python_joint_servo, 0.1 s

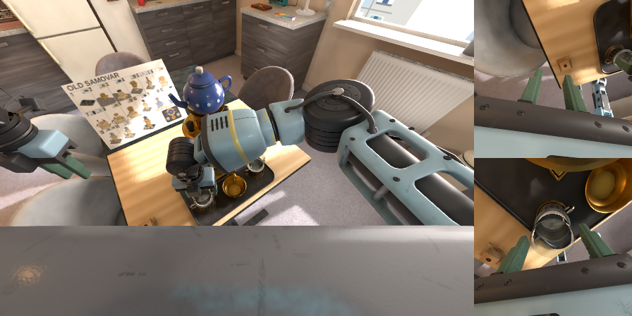R joints 108 -10 -110 87 -91 70 -88, 358 120 877, 1 -1 -100, 10 -99 1, 82. L joints 129 85 -101 130 98 -96 46, 334 384 1051, 0 0 -100, 1 -100 0, 34. Torso joints 468. Base. Head 0 54. Camera 145 0 1377, 58 0 -81, 0 -100 0
right.servo_j([1.876, -0.171, -1.928, 1.526, -1.582, 1.225, -1.538])
right.gripper.move(0.082)
left.servo_j([2.253, 1.479, -1.765, 2.266, 1.705, -1.673, 0.805])
left.gripper.move(0.034)
torso.move(0.468)
base.move(0.000, 0.000, 0.000)
head.move(-0.001, 0.950)

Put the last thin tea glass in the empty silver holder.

right.servo_j([1.898, -0.164, -1.907, 1.539, -1.565, 1.242, -1.539])
